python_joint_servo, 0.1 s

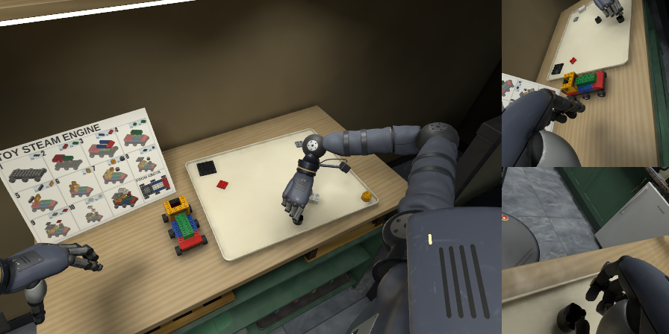R joints 52 95 -70 108 131 -68 -94, 335 -389 39, -1 7 -100, -3 100 7, 12, tips 17 28 106, 18 66 107, 6 43 74, -10 40 66, -22 39 59. L joints 87 23 -53 56 101 -100 -57, 614 131 254, 0 0 -100, 8 100 0, 96, tips 15 12 123, 21 -106 124, 4 -106 125, -13 -107 122, -28 -104 102. Torso joints 635. Base. Camera 216 192 818, 32 -63 -71, -89 -46 2
right.servo_j([0.899, 1.664, -1.228, 1.882, 2.287, -1.193, -1.637])
right.gripper.move(0.012)
right.move_thumb(0.017, 0.028, 0.106)
right.move_index(0.018, 0.066, 0.107)
right.move_middle(0.006, 0.043, 0.074)
right.move_ring(-0.010, 0.040, 0.066)
right.move_little(-0.022, 0.039, 0.059)
left.servo_j([1.524, 0.408, -0.928, 0.984, 1.761, -1.743, -0.991])
left.gripper.move(0.096)
left.move_thumb(0.015, 0.012, 0.123)
left.move_index(0.021, -0.106, 0.124)
left.move_middle(0.004, -0.106, 0.125)
left.move_ring(-0.013, -0.107, 0.122)
left.move_little(-0.028, -0.104, 0.102)
torso.move(0.635)
base.move(0.000, 0.000, 0.000)

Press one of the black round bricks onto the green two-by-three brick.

right.servo_j([0.881, 1.650, -1.247, 1.870, 2.281, -1.165, -1.660])
right.move_middle(0.006, 0.044, 0.074)
left.servo_j([1.524, 0.409, -0.928, 0.985, 1.761, -1.744, -0.991])
